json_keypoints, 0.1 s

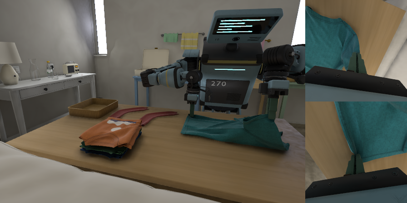R 422 -191 28, -1 -1 -100, 100 -2 -1, 3. L 673 101 140, 23 -1 -97, 97 -3 23, 3. Base. Camera 1346 -122 354, -92 -29 -27, -31 95 0
{"right": {"points": [422.7, -190.2, 147.6, 410.5, -190.7, 27.7, 433.4, -191.1, 27.6]}, "left": {"points": [644.8, 102.2, 256.4, 683.7, 101.0, 142.4, 661.5, 101.6, 137.1]}, "base": [0.0, 0.0, 0.000]}

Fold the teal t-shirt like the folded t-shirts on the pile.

{"right": {"points": [422.7, -190.3, 147.6, 409.7, -190.8, 27.7, 434.2, -191.2, 27.6]}, "left": {"points": [644.6, 102.2, 256.4, 684.4, 101.0, 142.5, 660.6, 101.6, 136.8]}, "base": [0.2, 0.0, 0.000]}
